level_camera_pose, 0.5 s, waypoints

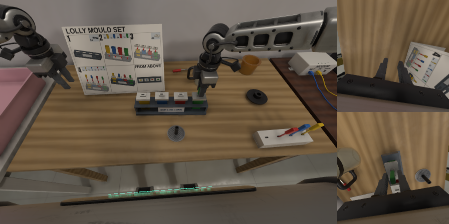R 133 400 364, 0 100 0, 2 0 -100, 26. L -384 356 367, 0 100 0, -1 0 100, 28. Base. Head -4 57. Camera 527, 0 84 55, 100 0 0
R533600341500600500502500400026 L404589342500600500499500600028 B500500500 E500500

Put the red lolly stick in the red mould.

R540585337500600500503500400032
